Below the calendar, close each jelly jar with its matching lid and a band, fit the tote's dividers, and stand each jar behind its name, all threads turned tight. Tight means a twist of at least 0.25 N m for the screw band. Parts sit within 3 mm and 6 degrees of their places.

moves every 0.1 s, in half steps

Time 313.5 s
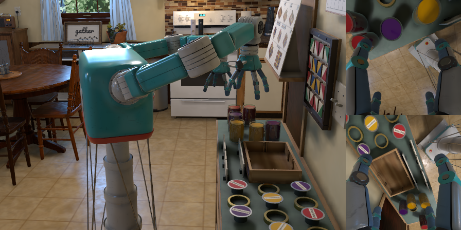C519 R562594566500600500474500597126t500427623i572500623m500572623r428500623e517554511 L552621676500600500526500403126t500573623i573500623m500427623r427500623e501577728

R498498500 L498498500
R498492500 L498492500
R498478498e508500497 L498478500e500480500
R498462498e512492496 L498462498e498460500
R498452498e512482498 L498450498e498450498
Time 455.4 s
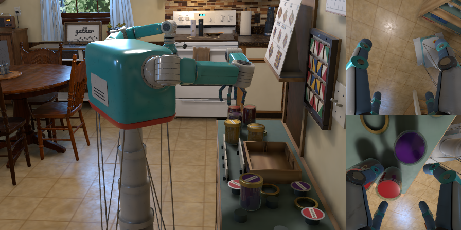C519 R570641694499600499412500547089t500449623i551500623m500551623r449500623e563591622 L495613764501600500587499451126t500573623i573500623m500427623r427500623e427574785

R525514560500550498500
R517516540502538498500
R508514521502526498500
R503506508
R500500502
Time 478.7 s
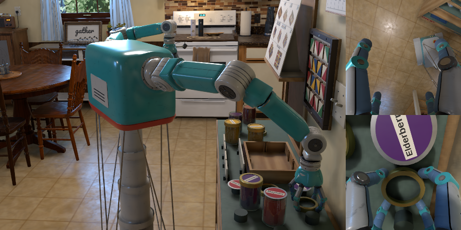C519 R601672512500600500563500423068t500459623i541500623m500540623r460500623e544574525 L495613764501600500587499451126t500573623i573500623m500427623r427500623e427575785

hold
hold
hold
R496484496
R491466489
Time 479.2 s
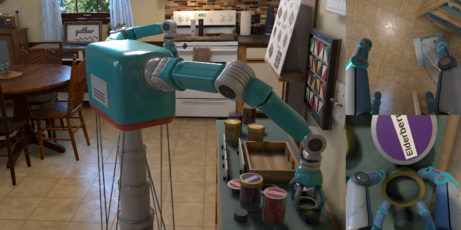C519 R601671512500600500563500423067t500459623i540500623m500539623r460500623e544574525 L495613764501600500587499451126t500573623i573500623m500427623r427500623e427575785

R482446480
R474432472
R467414463500498500500
R460404456500496500500
R454410456500496500500
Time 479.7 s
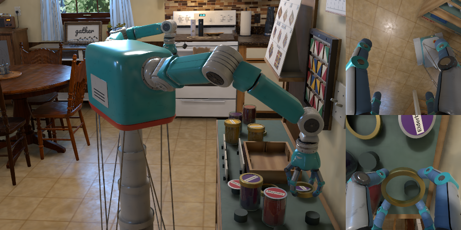C519 R593651503500600500564500423067t500459623i540500623m500539623r460500623e533561520 L495613764501600500587499451126t500573623i573500623m500427623r427500623e427575785

R452424456500496500500
R444444453500494500500
R436462452502494500500
R434482454502494500500e457478492
R440496456500492502500
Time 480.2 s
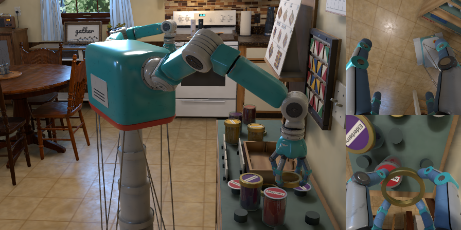C519 R577638491500600500568500427067t500459623i540500623m500539623r460500623e519550518 L495613764501600500587499451126t500573623i573500623m500427623r427500623e427575785

R457500468500490502500
R472500479500490500500
R487500491
hold
R500498500
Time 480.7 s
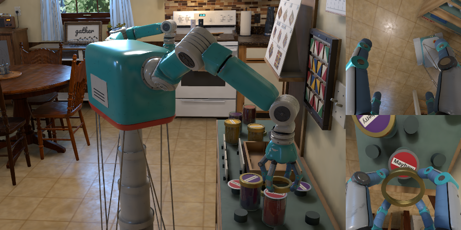C519 R571638486500600500573500431067t500459623i540500623m500539623r460500623e516549517 L495613763501600500587499451126t500573623i573500623m500427623r427500623e427575785

hold
R500498502
R499506512
R500514524
R499522530
R500526528
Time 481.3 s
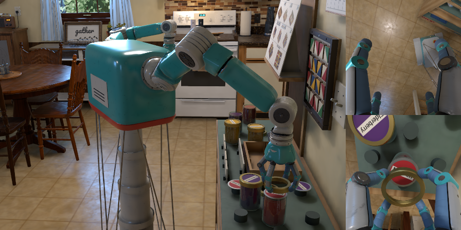C519 R571642490500600500573500431067t500459623i540500623m500539623r460500623e516549517 L495613764501600500587499451126t500573623i573500623m500427623r427500623e427575785

R498526518
R499522506
R500512500
hold
hold
R498498500
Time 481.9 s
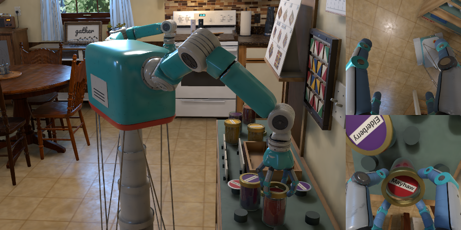C519 R571647493500600500573500431067t500459623i540500623m500539623r460500623e518550517 L495613764501600500587499451126t500573623i573500623m500427623r427500623e427575785

R498502500
R498506500
R498510500
R500512500500506500500
R500512500500538500500
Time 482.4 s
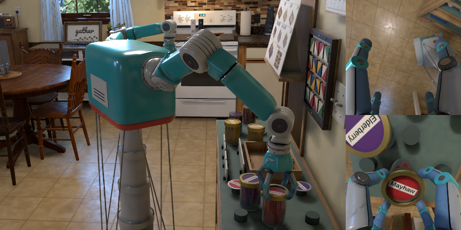C519 R571649493500600500569500427067t500459623i540500623m500539623r460500623e519551517 L495613764501600500587499451126t500573623i573500623m500427623r427500623e427575785

R498508500500572502500
R498508500500588502500
R498506500502592502500
R498504500502592500500
R498504500500592502500
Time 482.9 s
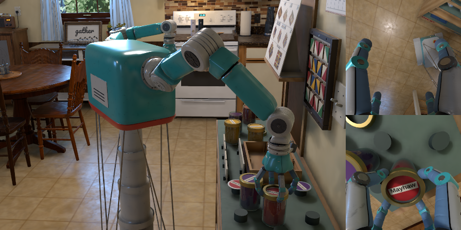C519 R571649493501600500494500400066t500459623i540500623m500539623r460500623e520550518 L495613764501600500587499451126t500573623i573500623m500427623r427500623e427575785

R498504500500594502500
R500504500500594502500
R500504500500592502500
R500504500502592500500
R498504498502592500500
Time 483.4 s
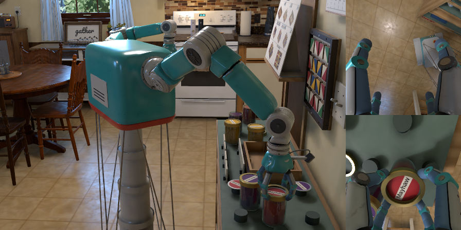C519 R570649493501600500420501440066t500459623i540500623m500539623r460500623e522549519 L495613764501600500587499451126t500573623i573500623m500427623r427500623e427575785

R500504498500592502500
R500504500500592502500
R498504500502594502500
R498504498502594502500
R498506498502592502500
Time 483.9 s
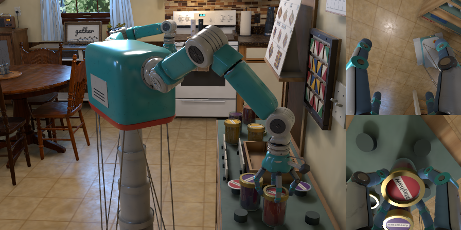C519 R571649493500600500402500522066t500459623i540500623m500539623r460500623e523548520 L495613764501600500587499451126t500573623i573500623m500427623r427500623e427575785

R498506500502592502500
R498504500502592502500
R498504500502594502500
R498506500502594502500
R498506500502592502500
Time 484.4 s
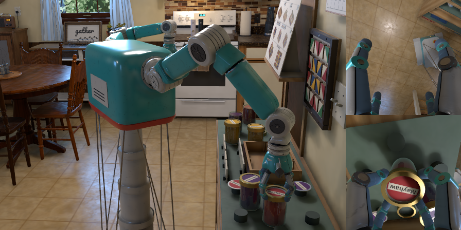C519 R571650493501600500453500588066t500459623i540500623m500539623r460500623e525548522 L495613764501600500587499451126t500573623i573500623m500427623r427500623e427575785

R496504500502592502500
R496504500502594502500
R498506500502594502500
R498506500502592502500
R496506500502592502500
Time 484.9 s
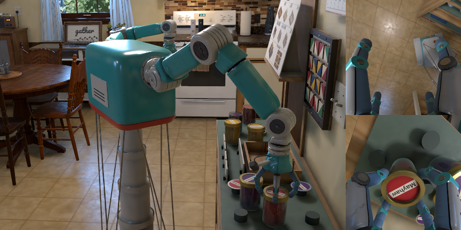C519 R571650493500600499536501593066t500459623i540500623m500539623r460500623e527547523 L495613764501600500587499451126t500573623i573500623m500427623r427500623e427575785

R496504500502592500500
R496504500502594500500
R496506502502592502500
R498506502502592502500
R498506502502594500500
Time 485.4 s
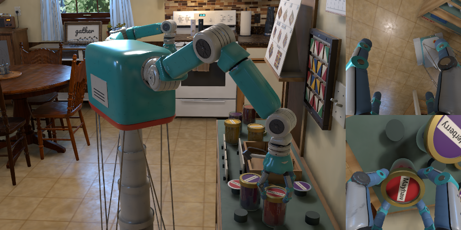C519 R571650493500600499594500533066t500459623i540500623m500539623r460500623e528547525 L495613764501600500587499451126t500573623i573500623m500427623r427500623e427575785

R496506502502594500500
R496504502502592500500
R498504502502574500500
R498504502502540500500
R498504502
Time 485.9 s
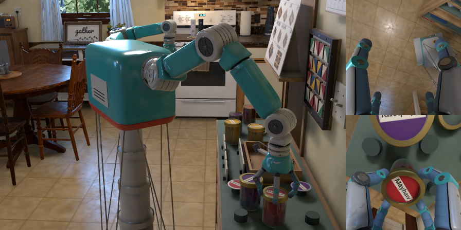C519 R571650493500600499596500473066t500459623i540500623m500539623r460500623e530546526 L495613764501600500587499451126t500573623i573500623m500427623r427500623e427575785

R498504502502502500500
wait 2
R500498500500500500500t500506499i490500499m500491499r510500499
Rt500501500i499500500m500499500r501500500
Rt500499500i501500500m500501500r499500500
Rt500498500i502500500m500503500r497500500
Rt500496500i503500500m500503500r497500500
Ri503500500m500503500r497500500
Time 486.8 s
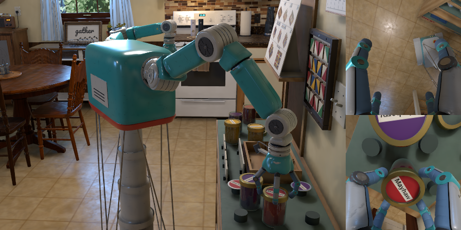C519 R571650493500600500596500473073t500456623i543500623m500542623r457500623e530546526 L495613764501600500587499451126t500573623i573500623m500427623r427500623e427575785

Ri503500500m500503500r497500500
Rm500503500
R498500500500482500500
R498502500500446500500
R498502502500416498500
R498498500500404498500
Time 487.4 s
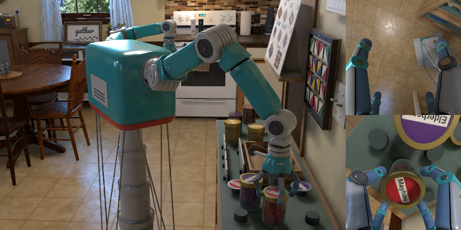C519 R571651493500600500600500509078t500454623i545500623m500545623r455500623e529547525 L495613764501600500587499451126t500573623i573500623m500427623r427500623e427575785

R498496500500402500500
R500496498500400500500
R500498498500400498500
R500498498500400498500
R498496500500400498500
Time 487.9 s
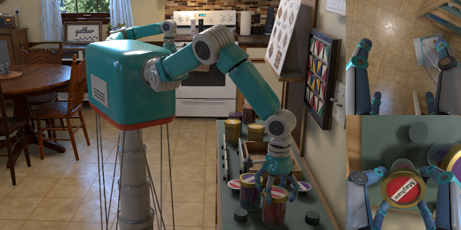C519 R571651493500600500551500586078t500454623i545500623m500545623r455500623e528547523 L495613764501600500587499451126t500573623i573500623m500427623r427500623e427575785

R498496500498400498500
R500498500498400498500
R500498498500400500500
R498496498500400500500
R498496500500400498500
